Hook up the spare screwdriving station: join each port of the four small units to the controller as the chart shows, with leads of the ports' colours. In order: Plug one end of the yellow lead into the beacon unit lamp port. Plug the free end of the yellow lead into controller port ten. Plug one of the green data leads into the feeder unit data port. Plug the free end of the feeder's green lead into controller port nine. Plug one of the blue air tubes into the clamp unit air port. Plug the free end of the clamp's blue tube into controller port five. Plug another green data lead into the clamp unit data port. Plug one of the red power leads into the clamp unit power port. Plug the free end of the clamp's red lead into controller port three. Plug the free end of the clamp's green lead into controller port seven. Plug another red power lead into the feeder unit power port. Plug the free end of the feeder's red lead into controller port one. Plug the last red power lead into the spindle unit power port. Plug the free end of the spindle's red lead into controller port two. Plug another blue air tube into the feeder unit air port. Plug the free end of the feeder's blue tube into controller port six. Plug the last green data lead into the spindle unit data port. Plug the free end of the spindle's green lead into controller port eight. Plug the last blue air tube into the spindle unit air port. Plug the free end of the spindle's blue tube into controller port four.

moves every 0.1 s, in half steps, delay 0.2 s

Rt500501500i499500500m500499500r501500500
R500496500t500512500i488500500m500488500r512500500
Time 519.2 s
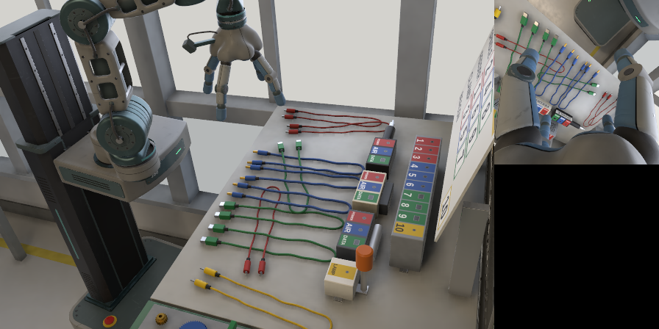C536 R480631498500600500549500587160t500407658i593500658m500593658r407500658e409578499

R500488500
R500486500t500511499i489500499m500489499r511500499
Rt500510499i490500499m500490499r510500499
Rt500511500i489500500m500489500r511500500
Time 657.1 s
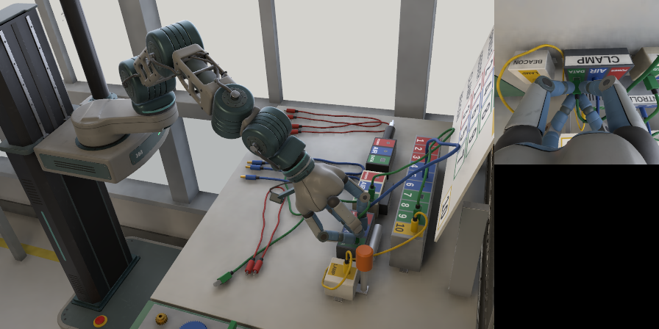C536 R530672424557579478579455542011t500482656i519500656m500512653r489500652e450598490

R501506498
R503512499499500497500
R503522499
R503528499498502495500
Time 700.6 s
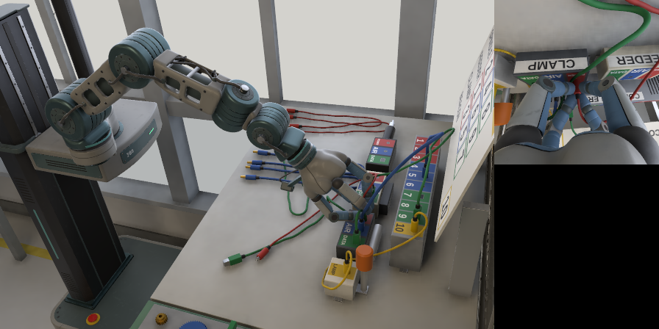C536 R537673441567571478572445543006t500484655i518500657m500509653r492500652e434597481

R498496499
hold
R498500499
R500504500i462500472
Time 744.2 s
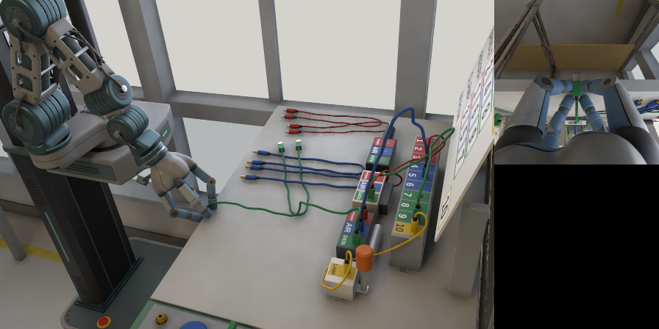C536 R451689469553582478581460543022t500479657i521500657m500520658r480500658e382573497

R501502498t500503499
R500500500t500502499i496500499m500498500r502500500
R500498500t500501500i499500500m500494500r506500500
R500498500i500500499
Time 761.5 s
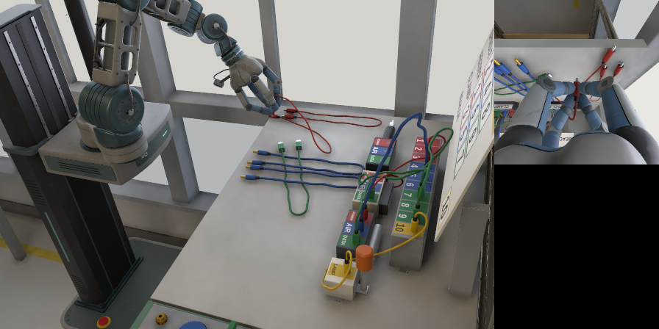C536 R496670551552583479581460543009t500484656i516500656m500512655r488500655e421575529

R546466418496500494500t500520488i470499480m501477485r523499485
R542484402494500493500t500522486i467499476m501474482r526499482
R538494396494500493500t500524484i464499472m501471478r530499478
R538496396496500494500t500525484i463499472m501470478r530499478
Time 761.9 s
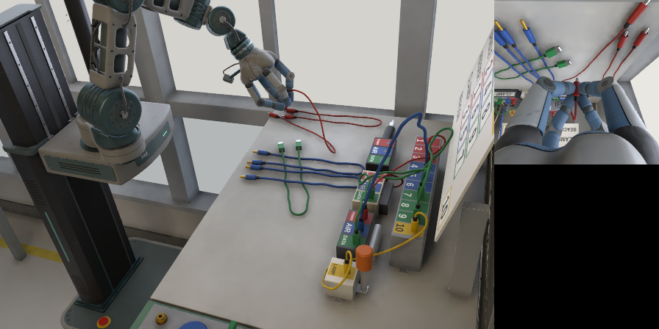C536 R505662536555581477580459544009t500484656i516500656m500512655r488500655e420572521

R538496396494500493500i462499471m501469477r531499477
R538496396495500491500i462499470m501470477r530499477
R540498397495500491500t500525483i462499470m501470477r530499477
R541498398496500494500i462499470m501470477r530499477
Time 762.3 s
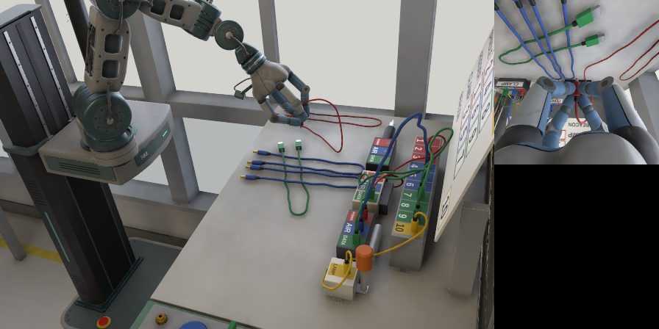C536 R513661514558577474578457546008t500484656i516500656m500511654r488500655e420572514

R548500403496500494500i462499471m501470478r530499478
R552500409496500494500i462499470m501470478r530498478
R556504423498500495500i462499470m501470478r530498478
R564506435498500495500i462498470m501470478r530498478
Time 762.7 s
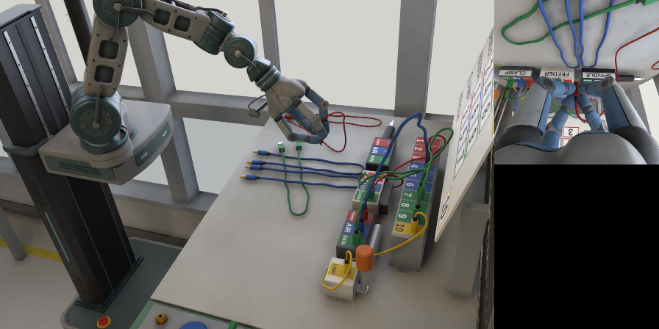C536 R523661492562573472576455547008t500484656i516500656m500511654r488500654e423574507

R574510451i462498470m502470478r530498478
R578514466t500524485i464500473m500468475r532500475e563540488
R567518474
R551522480
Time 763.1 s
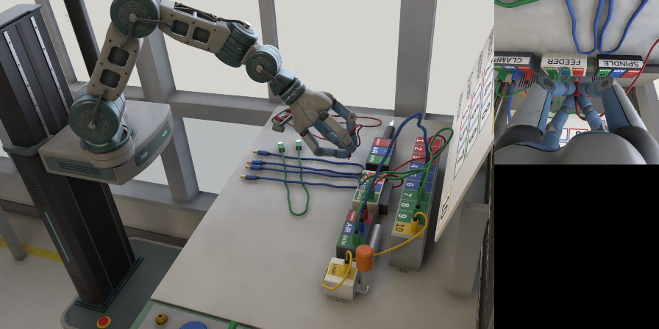C536 R537662479563572471575453547008t500484656i516500656m500511654r488500654e433579502

R536526488
R524528496
R512518499t500522486i466500476m500471478r529500478
R504506500t500517490i473500483m500478485r522500485
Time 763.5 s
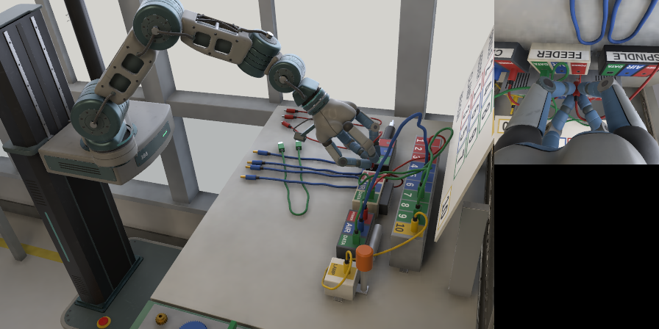C536 R548667474563572471575453547008t500484656i516500656m500511654r488500654e443586501

hold
hold
R505506498501500503500i473500483
R510512498504500506500
R510514498
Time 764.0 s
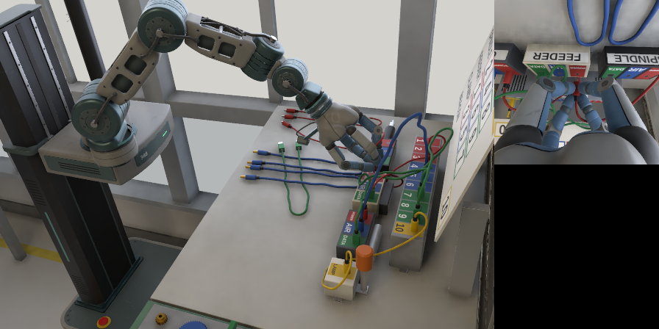C536 R549669474564571471574453548009t500484656i516500656m500512654r488500654e445587500

R504512500
R502508501
R503504499
R504502500
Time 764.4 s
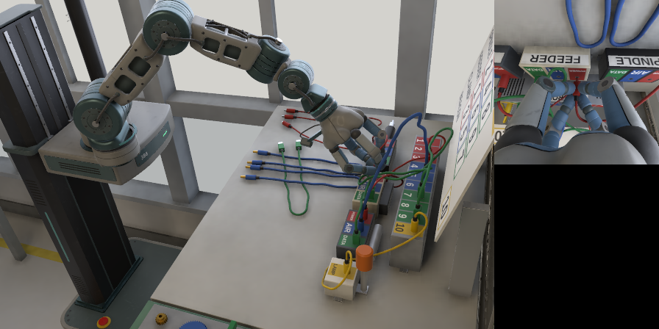C536 R550671474562574472576454547009t500484656i516500656m500512654r488500654e448589500

R505504498t500519489i471500481m500476484r524500484
R503508499t500521488i468500478m500473481r527500481
R500512500t500523485i465500474m500470477r530500477
Rt500525484i463500472m500468475r532500475
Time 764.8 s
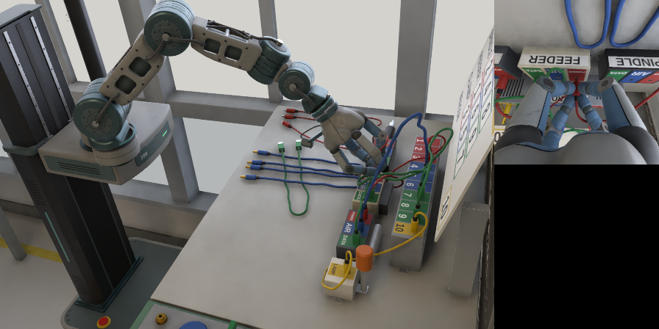C536 R551672474562574472576454547008t500484656i516500656m500511654r488500654e448589500

hold
hold
R503514499500500500500
R504520497499500497500
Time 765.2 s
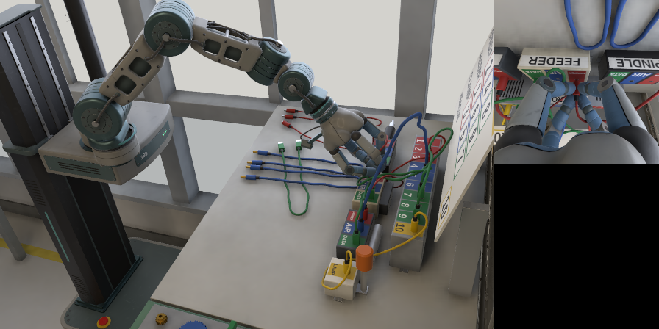C536 R550672474562573472576454547008t500484656i516500656m500511654r489500654e448590500

R505524498
R505524498498500499500
R505524498498500499500
R505518498
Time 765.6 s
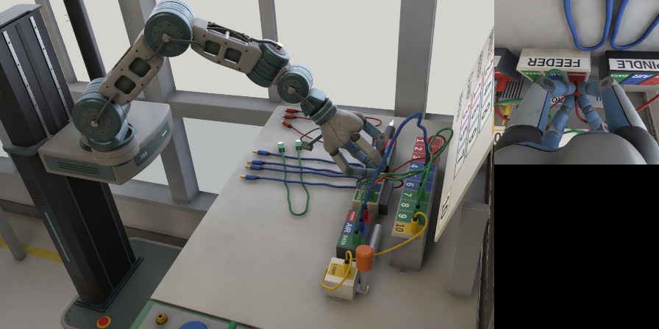C536 R551673474563572471575453547008t500484655i516500656m500511654r489500654e449590500

R500506500
R497498501
R497496501
hold
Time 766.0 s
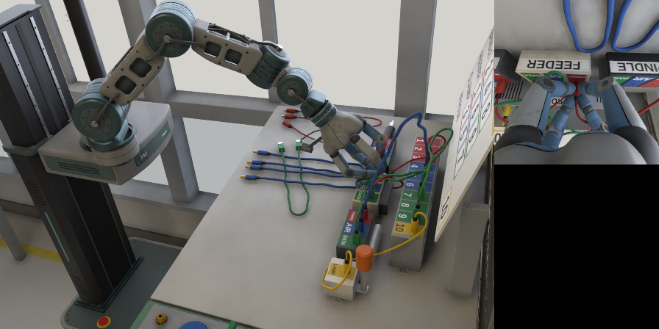C536 R551674474563572471575453547008t500484655i516500656m500511654r489500654e449590500

R500496500t500520488i470500479m500475482r525500482
Rt500519489i470500480
Rt500523485i465500474m500470477r530500477
R500500500t500524484i463500472m500469475r531500475
R500504500t500524485i464500473m500469476r531500476
R499502502t500517490i473500482m500478485r522500485
R499500502t500503498i492500495m500497497r503500497
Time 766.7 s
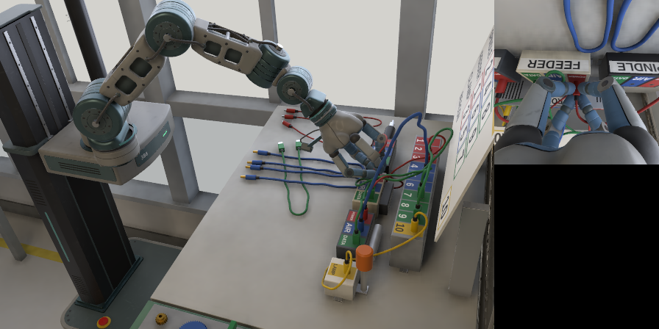C536 R550674474563572471575453547008t500484656i516500656m500511654r489500654e448590500

R500498500t500493502i507500501m500512503r488500503
Rt500491502i509500501m500514503r486500503
Rt500491502i509500502m500515504r485500504
R499500502t500493501i505500501m500511502r493500502
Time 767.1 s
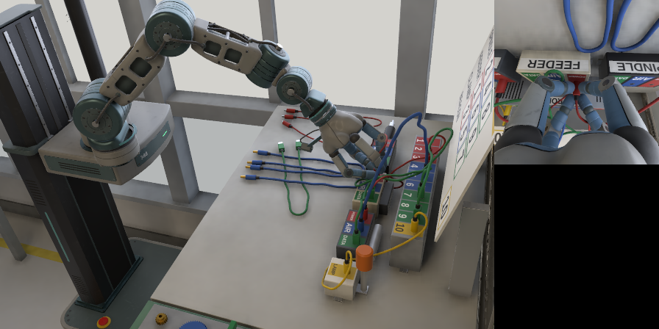C536 R550674474563572471575453547016t500481656i519500656m500516655r484500655e448590500

R494490504m500507502r499500501
R486480507r501500500
R477466511502500501500i499500500
R471458519504502502500t500501500i499500500m500500499r501500500
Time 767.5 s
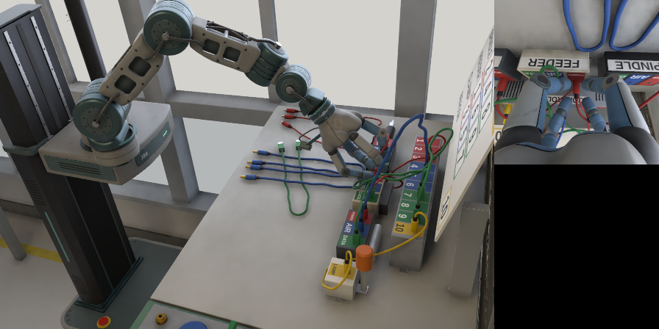C536 R549672475563572471575453547036t500473658i525500657m500528658r474500658e448589501

R463466542510508507500t500505498i493500497m500490496r508500497
R458478566516516512500t500504500i499500500m500495499r501500500
R456490583523520517500t500506498i491500497m500489496r510500496
R456498590525522518500t500499501i502500501m500502501r499500501
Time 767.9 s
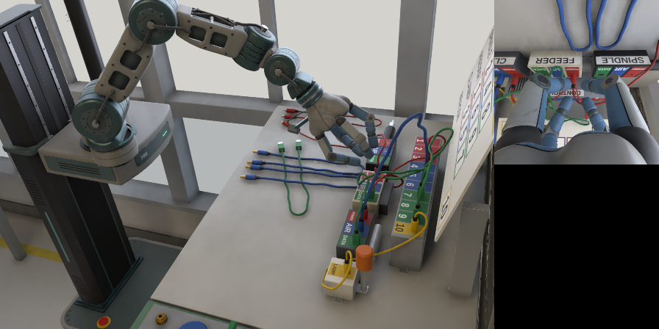C536 R542665481560575472578453542031t500475657i522500656m500525657r478500657e441583502

R456500590526522519500t500499501i503500501m500502501r497500501
R455500591526522519500t500498501
R455500591526522519500e492494521
R455500591526522519500e494498517
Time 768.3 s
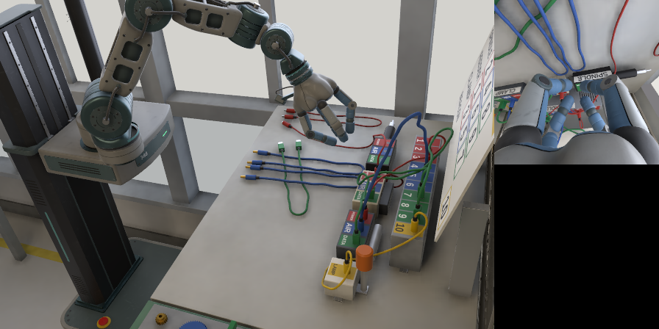C536 R532664500546586479588458521028t500476658i522500657m500523657r478500657e438579509

R455500591526522519500
R456500590526522519500
R455502591526520519500
R454504589526520521500
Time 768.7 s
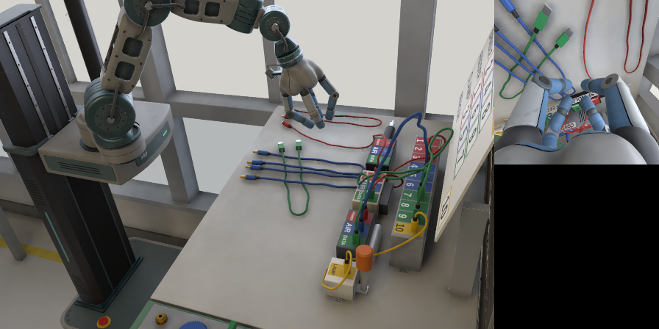C536 R522664520532594489595468498029t500476657i524500657m500524657r476500657e436577513

R456514588523520522500
R461528583518518524500
R466548572509512524500
R474562556500506524500
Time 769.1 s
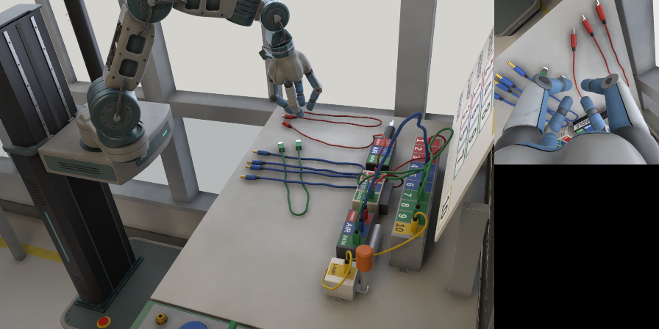C536 R513667539518598502596483480029t500476657i524500657m500524657r476500657e436577516

R481558540495502520500
R488544525496500514500
R494524513
R498508504499500502500
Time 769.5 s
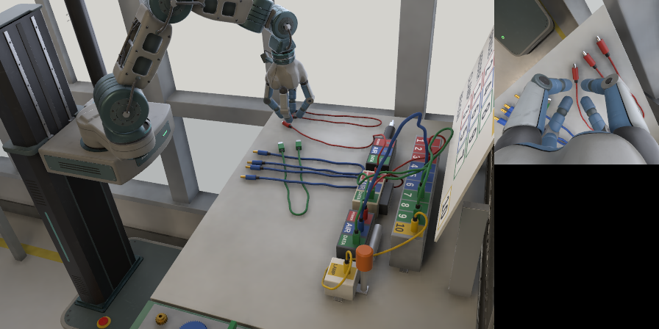C536 R507678550502600501597498475029t500476657i524500657m500524657r476500657e445581523

hold
hold
R500506500500496500500t500505500i496500500m500496500r505500500
R499512502500494500500
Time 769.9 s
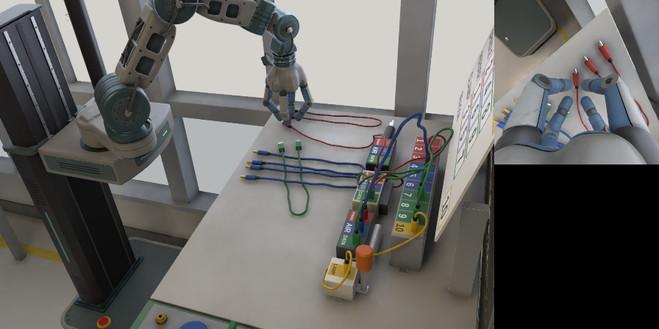C536 R506680551500600500597500475029t500476657i524500657m500524657r476500657e447582525

R497514501500492500500t500505500i496500500m500495500r505500500
R497514501500492500500t500501500i499500500m500499500r501500500
R499514502500494500500t500502499i498500499m500498499r502500499
R499514502500494500500t500501500i498500500m500498500r501500500
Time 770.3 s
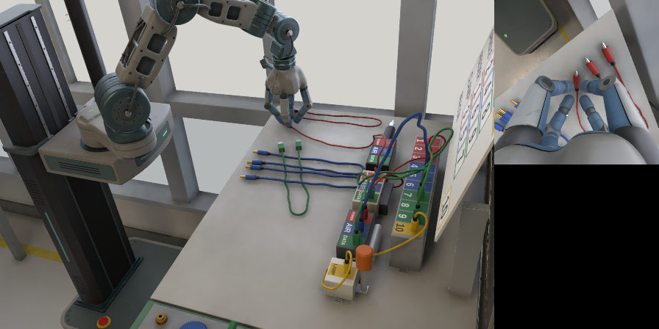C536 R506683551500600500598500480020t500481657i520500657m500520657r481500657e448583525

R499510502m500498499r502500499
R500508500500498500500t500501500i499500500
R500508500r502500500
R500508500i499500500r501500500
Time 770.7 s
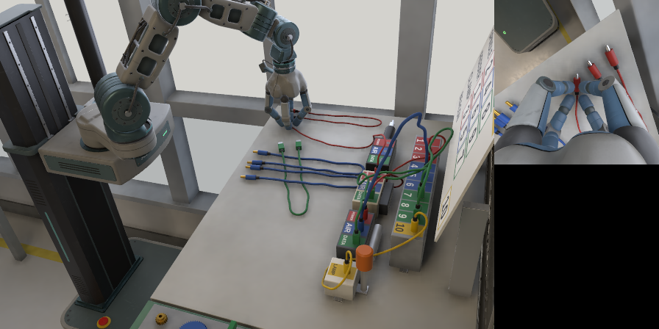C536 R506685551500600500599500483017t500482657i518500657m500518657r482500657e449584526

R495504502500492500500
R490502506500484500500i499500500
R484502510500476500500
R479502512500468500500
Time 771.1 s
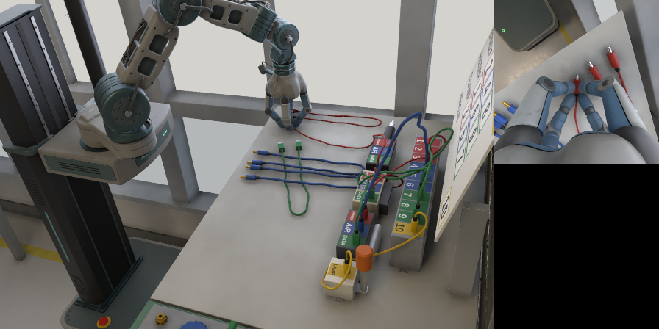C536 R506686551500600500599500487016t500483657i518500657m500518656r483500657e449584526

R473502511499464502500
R467502509499464502500e479500497
R463502507500464500500e474498494
R458502505500464500500e475490497
